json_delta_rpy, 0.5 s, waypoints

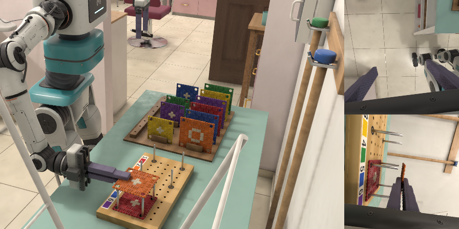R 435 -635 104, 99 -11 0, 0 0 100, 5. L 241 350 222, 0 0 -100, 0 -100 0, 128. Base. Camera 669 -1453 775, -12 87 -48, 98 17 6

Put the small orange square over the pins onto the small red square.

{"right": {"position": {"x": 0.9, "y": 0.2, "z": -12.6}, "rotation": {"roll": -0.3, "pitch": 0.0, "yaw": -0.3}, "grip": 0.00}, "left": {"position": {"x": -0.2, "y": 0.1, "z": -0.1}}}
